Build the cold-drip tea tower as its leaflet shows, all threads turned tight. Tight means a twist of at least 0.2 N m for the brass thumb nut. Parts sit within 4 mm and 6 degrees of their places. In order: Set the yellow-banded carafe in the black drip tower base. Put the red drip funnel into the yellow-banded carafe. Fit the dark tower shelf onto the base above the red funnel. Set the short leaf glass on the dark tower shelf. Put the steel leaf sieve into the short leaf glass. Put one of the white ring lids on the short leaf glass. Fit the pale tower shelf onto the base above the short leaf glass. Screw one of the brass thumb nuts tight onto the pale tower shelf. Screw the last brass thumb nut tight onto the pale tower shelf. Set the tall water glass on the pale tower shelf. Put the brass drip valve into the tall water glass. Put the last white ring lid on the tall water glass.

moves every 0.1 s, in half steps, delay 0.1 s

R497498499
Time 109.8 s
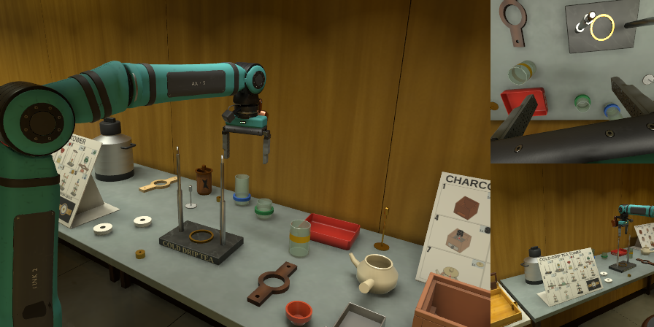C519 R501588512500600500407500538110

E507490
E526465
E550431
E572401
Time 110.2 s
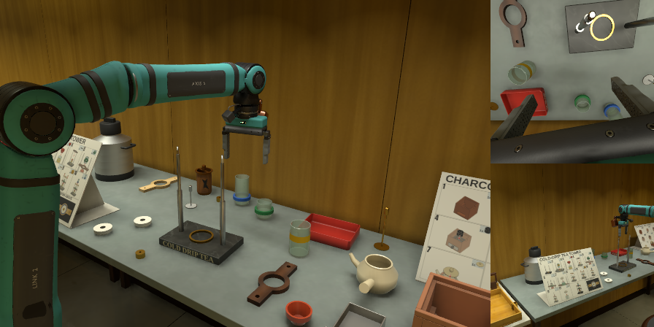C519 R501588512500600500407500538110

E584385
E582388
E565411
E540445
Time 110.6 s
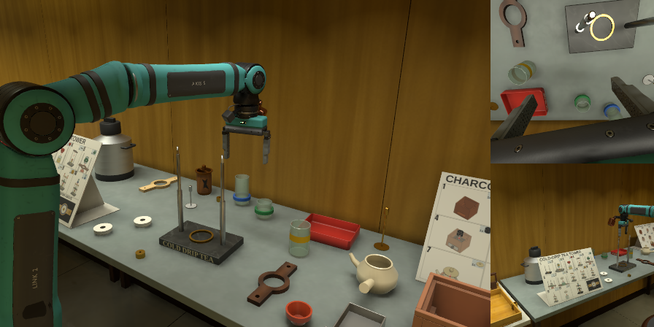C519 R501588512500600500407500538110

hold
hold
hold
hold
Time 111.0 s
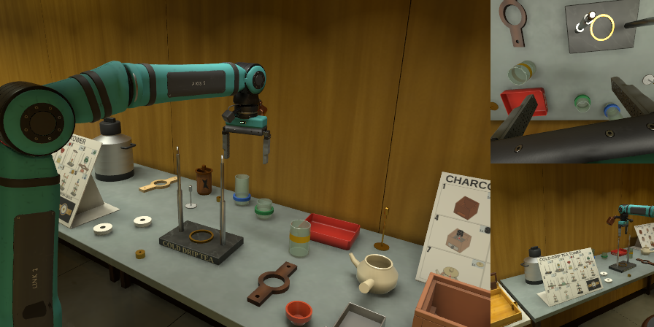C519 R501588512500600500407500538110

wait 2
E497501
E482505
E455512
E422521
E391529
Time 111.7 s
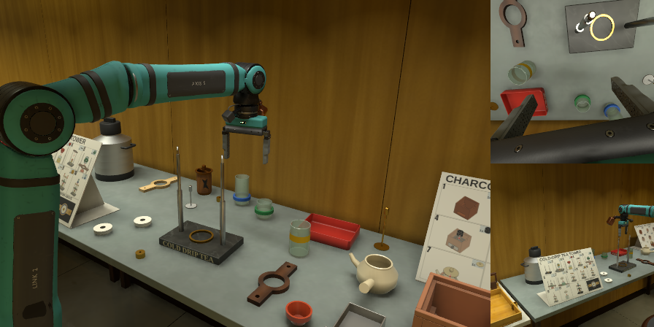C519 R501588512500600500407500538110

E368535
E356537
E356537
E368534
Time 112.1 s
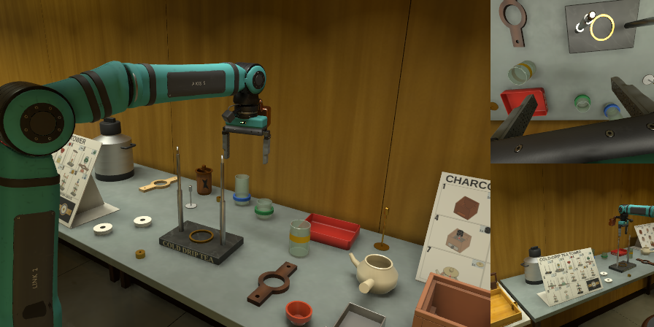C519 R501588512500600500407500538110

E392528
E425520
hold
hold
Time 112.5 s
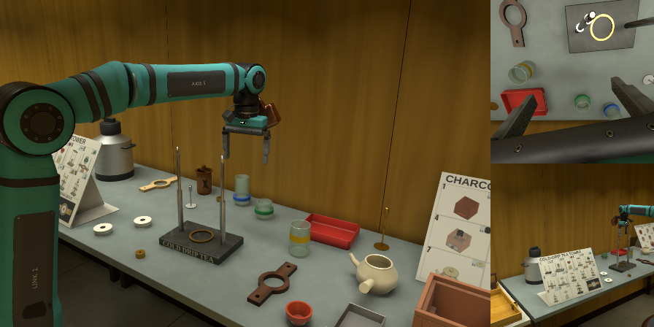C519 R501588512500600500407500538110

hold
hold
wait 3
E507504
E530519
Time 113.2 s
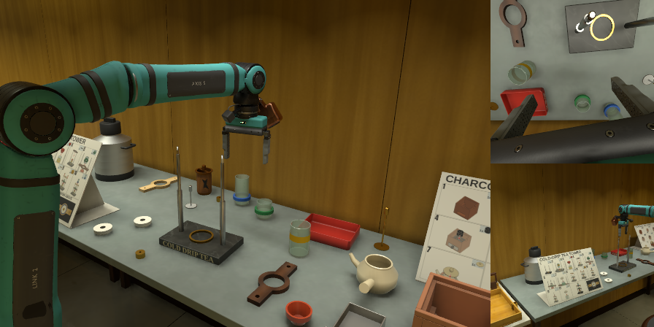C519 R501588512500600500407500538110

E562541
E592561
E607571
E602568
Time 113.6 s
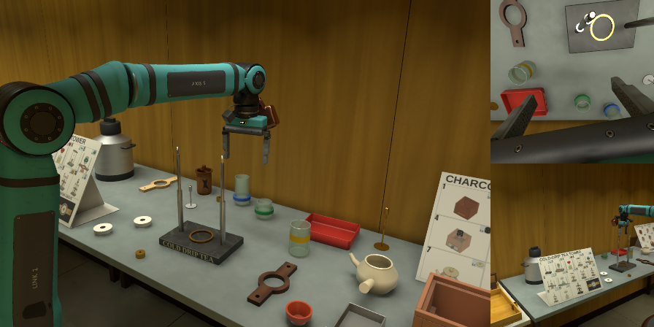C519 R501588512500600500407500538110

E577552
hold
hold
hold
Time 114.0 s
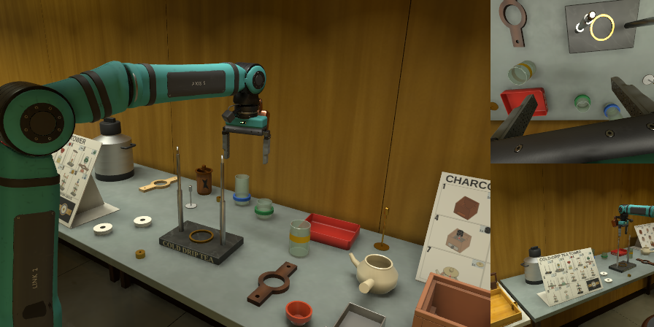C519 R501588512500600500407500538110

hold
hold
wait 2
R496466495
R494434490
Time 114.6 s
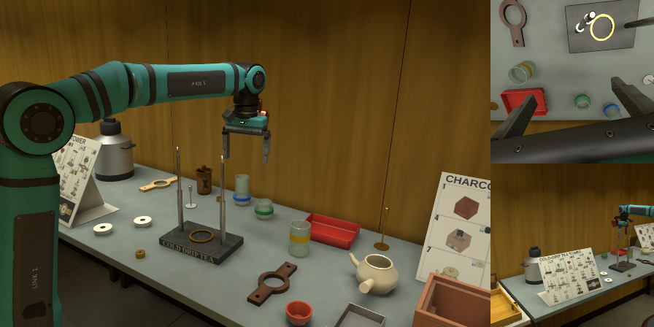C519 R501588512500600500407500538110

R486402482504496498500
R477390475509490496500
R464390463517482493500
R451398455522476491500
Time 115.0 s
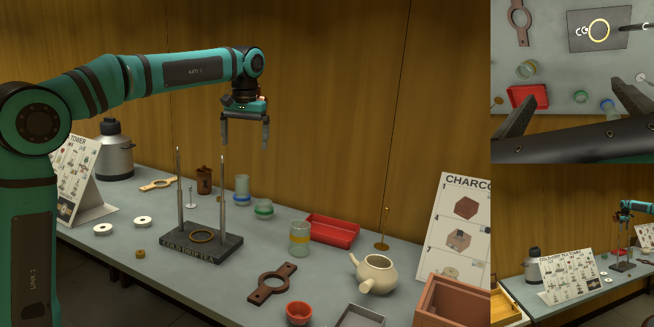C519 R499574509501600502407500536110

R441406446527472493500
R435410445529472493500
R428418438531470494500
R424426432530470496500
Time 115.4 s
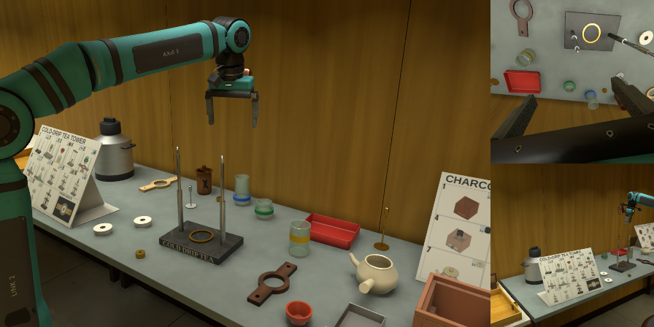C519 R490558501504598517402500521110

R416440425528468497500
R414458423526468499500
R421496429524470500500
R433530441518476502500
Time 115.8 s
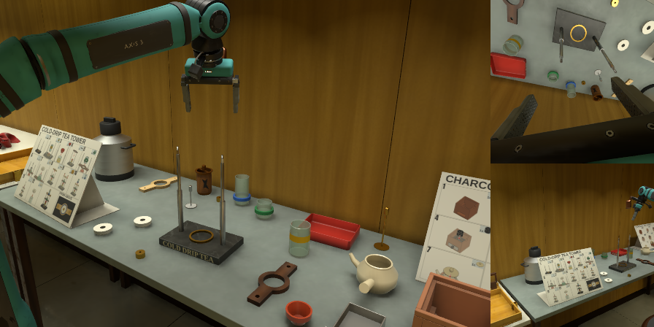C519 R477547489501594534400500502110

R457550463512484500500
R477550483
R491534493
hold
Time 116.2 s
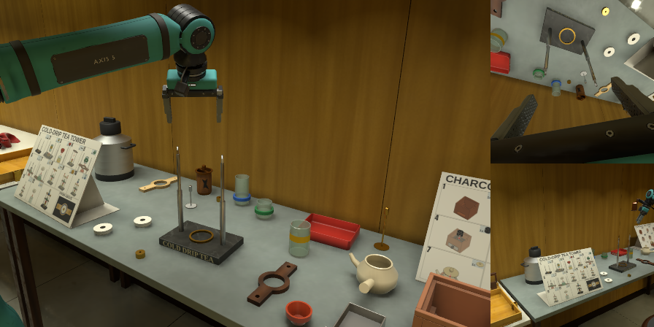C519 R468553481496590543400501490110

R498504498
hold
hold
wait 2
R498496496
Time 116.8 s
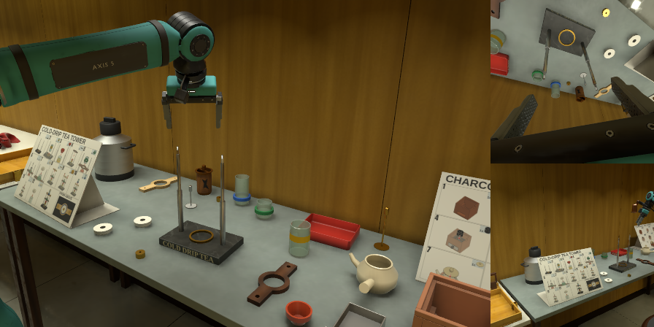C519 R468556481496590543400500490110

hold
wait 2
R501496464
R508500434
R530520421500510500500
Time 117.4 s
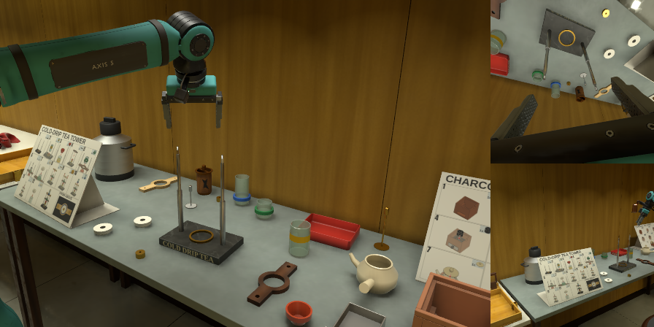C519 R468556480496590542400500490110

R553546433502522500500
R575572466502534500500
R586584496502542500474
R590590518500546500500
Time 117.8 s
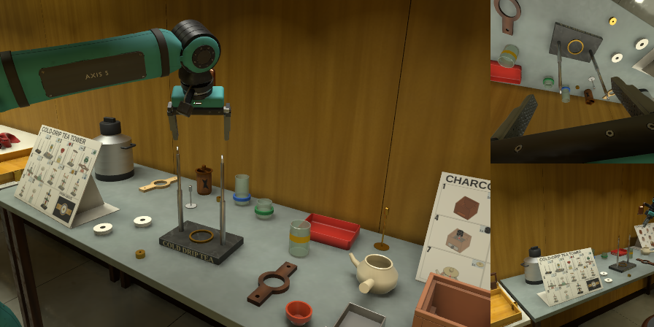C519 R474560469499590544400500498110

R590590528500546500500
R587588532502546498500
R589584533502546498500
R586584534503546497500
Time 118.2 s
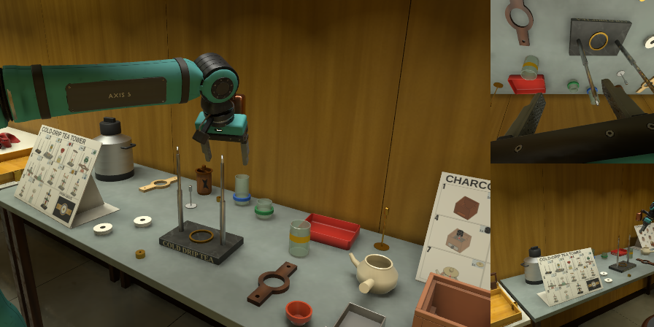C519 R491577473511590543404499527084

R586582533503546497500
R582582534503546497500
R580580533501546497500
R580580531501546497500
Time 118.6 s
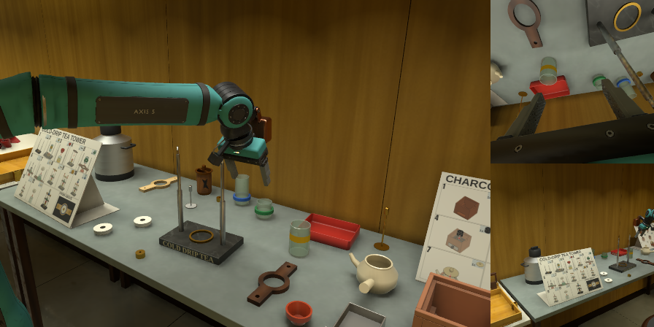C519 R504590478522589540413499549084

R579582532500546497500
R581586532502544496500
R581588534502540496500
R578588537501534496500
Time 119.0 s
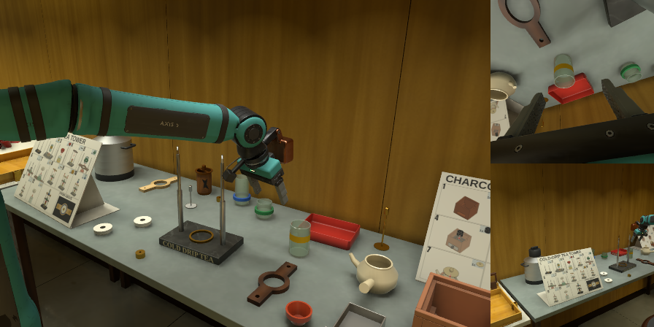C519 R520606484533589532432500573084

R573584537501526498500
R558570533501516498500
R543554525
R523530515
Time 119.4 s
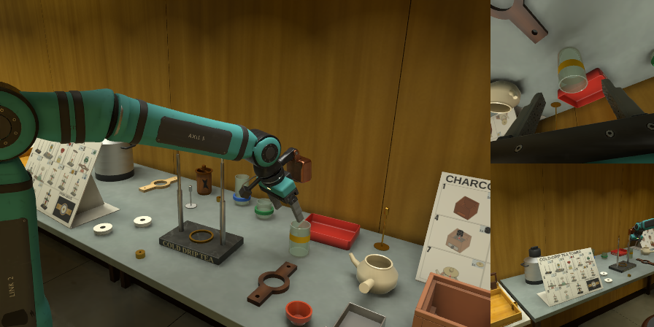C519 R533621490539588526445500583084

hold
hold
hold
hold
hold
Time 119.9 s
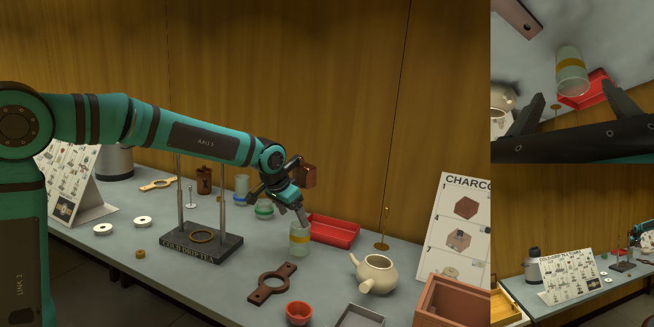C519 R536625492540588526446500584084

R507516504
R517536511
R524552515
R525554516
R522552514
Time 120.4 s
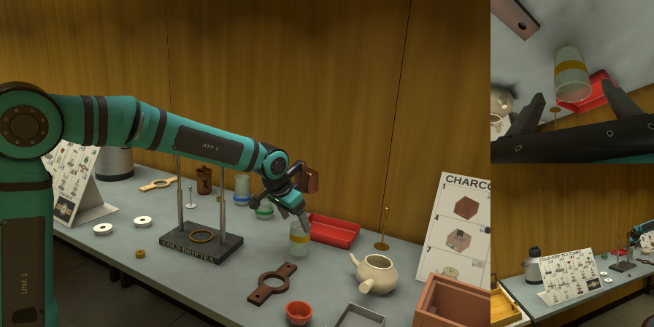C519 R539630494540588526446500584084

R522548514
R517536511
R510524506
R503510502
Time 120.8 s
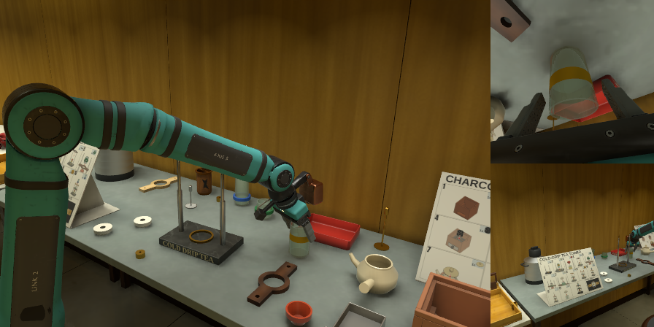C519 R543639497540588526446500584084

R500502500
hold
R498498499500502500460
R498498499500502500460
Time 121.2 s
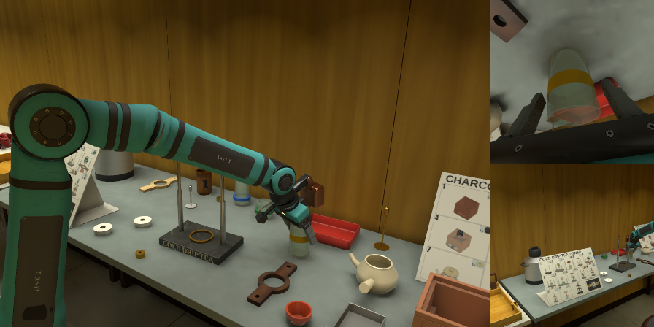C519 R544641497540588526446500584084

R498498499500500500460
R498498499500500500460
R498498499500500500490
R498498499500500500490
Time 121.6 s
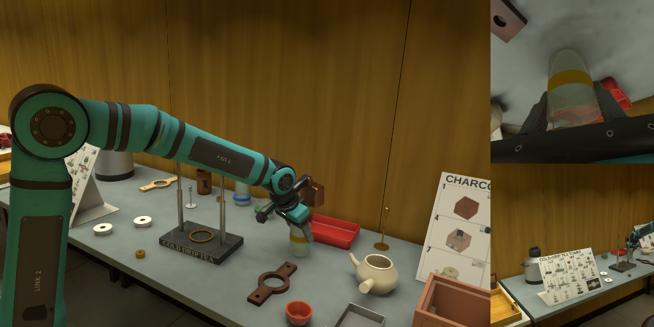C519 R544641497540588525446500584059

R498498499500500500490
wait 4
R492464495
R479432489
R453410477500498500500
R425412465501496498500
R402428456500494500500
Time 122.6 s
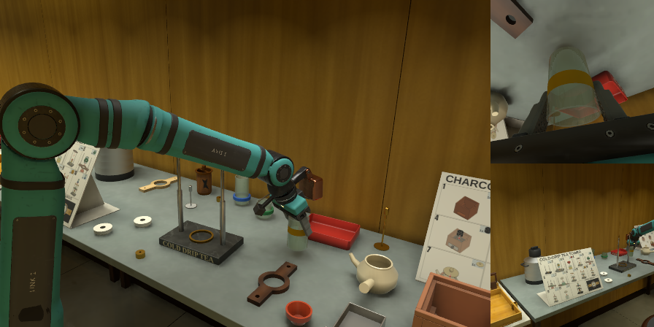C519 R541633495539588525446500584059

R387444450500494500500
R381456448500494500500
R377464446500494500500
R376466447500492500500
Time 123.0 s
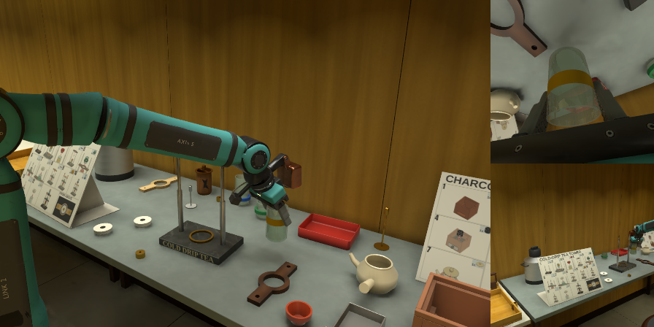C519 R523622487539588527443500582059

R375470449499492502500
R373472451499490502500
R370476454499486502500
R367480460500482500500
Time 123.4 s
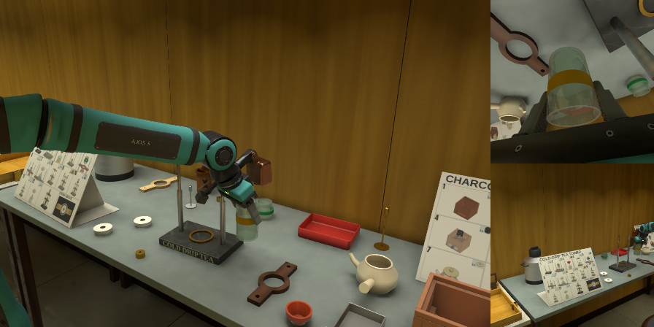C519 R502617479538588529440500580059

R367486469500476500500
R367498488500468500500
R370510513500462503500
R388518550500464503500
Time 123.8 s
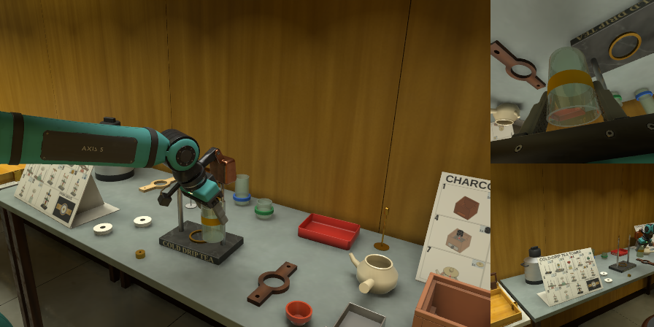C519 R479615473534588533429501571059

R415524585500468503500
R452532610501476502500
R484540621501482502500
R514546616
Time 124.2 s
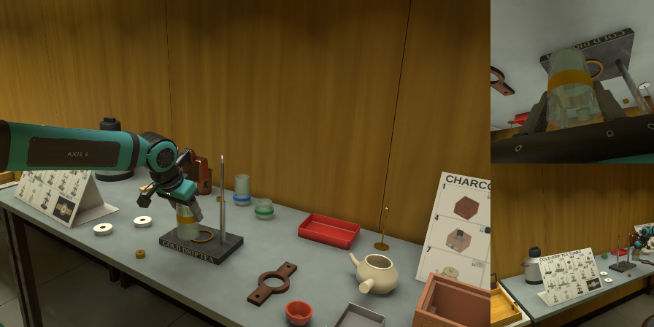C519 R463619485527588538417501556059

R529546607501494502500
R534540585
R529530562
R518518533
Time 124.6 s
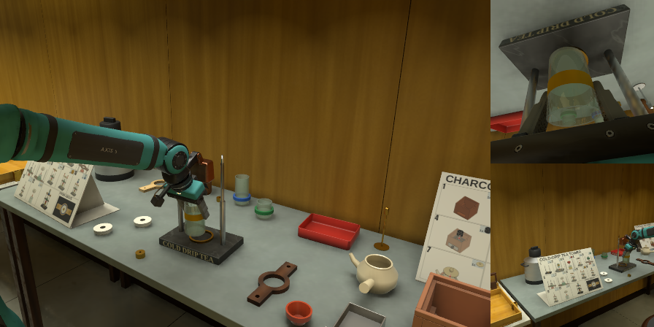C519 R466627503524589540415500552059

R509506515
hold
hold
hold
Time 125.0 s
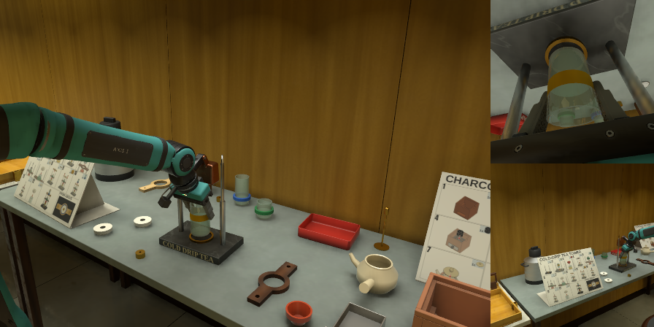C519 R469630508524588540415500552059

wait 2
R500500500
R500502500
R500506500
R500508500
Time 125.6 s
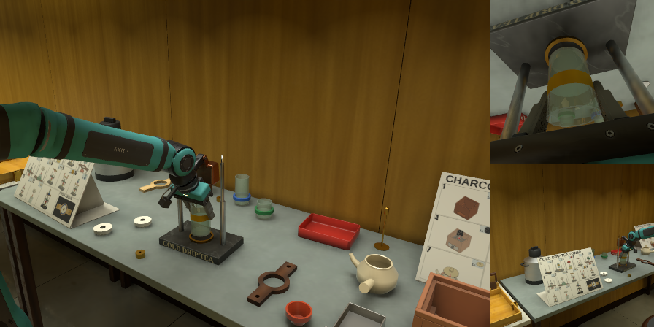C519 R469630508524588540415500552059

R500510500
R500510500
R499510498
R499508498
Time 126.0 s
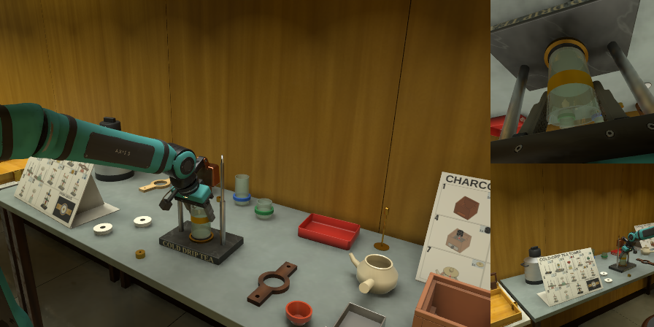C519 R469632508524588540415500552059

R499508498
R499508498
R499506498
hold
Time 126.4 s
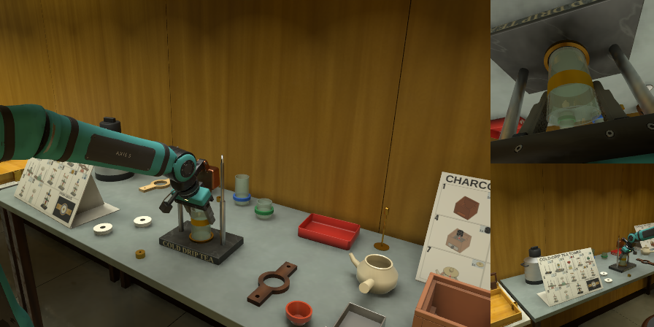C519 R469634508524588540415500552059

R499500498
hold
hold
R499498498
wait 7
R499498498500500500517
hold
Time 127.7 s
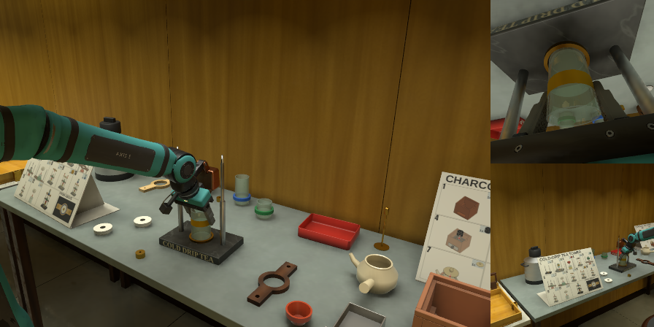C519 R469634508524588540415500552059

hold
hold
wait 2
R484480474
R470462448
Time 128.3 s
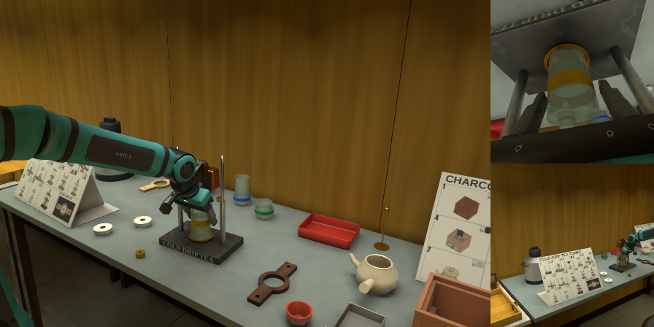C519 R469634508524588540415500552076

R459442417500502500500
R462440399500506500500
R486454382498514501500
R513472374498522501508
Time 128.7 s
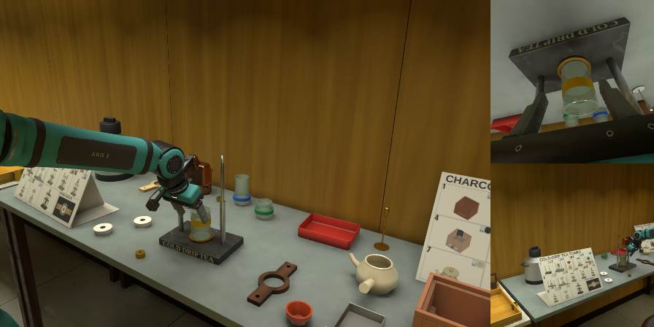C519 R463626494525588540416500554076

R540490371498530501500
R555500370498534501500
R568504372497536500500
R576504377497538500500
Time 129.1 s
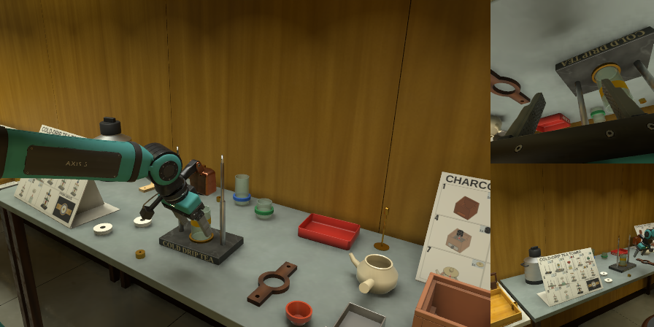C519 R470624472531588535426499567084

R583504382497538500500
R591504385497538500500
R595506389497540500500
R600508393497540500500
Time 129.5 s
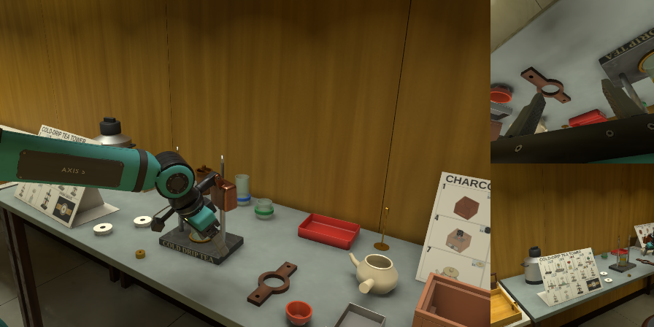C519 R484624452537589527442499582084

R603510398497540501500
R608514401497540501500
R611520408497540501500
R615528417497536501500
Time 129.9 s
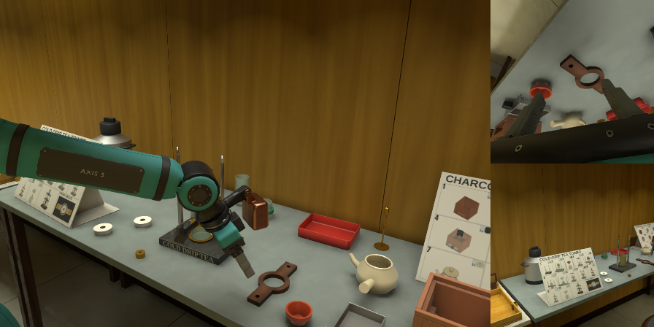C519 R502626435541589518463499593084

R614538433498530499500
R609546452498524499500
R590546472498516499500
R568538489
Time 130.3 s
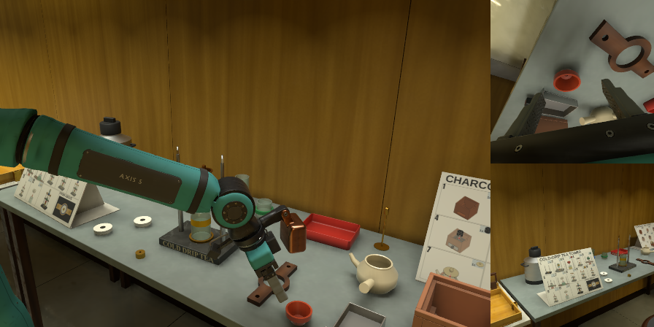C519 R521633425543590510479499598084

R540524496498504498500
R518510499
hold
hold
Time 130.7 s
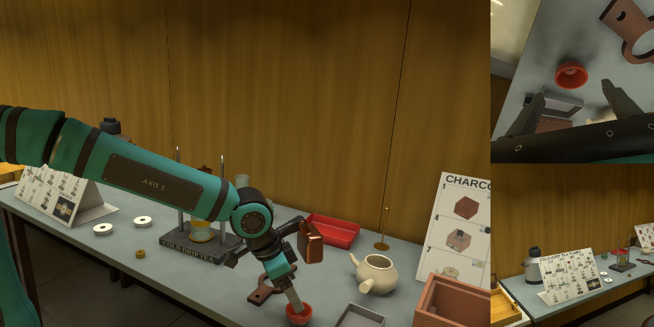C519 R527637424543590508482500598084

hold
hold
R508518499
R518538501
R526552503
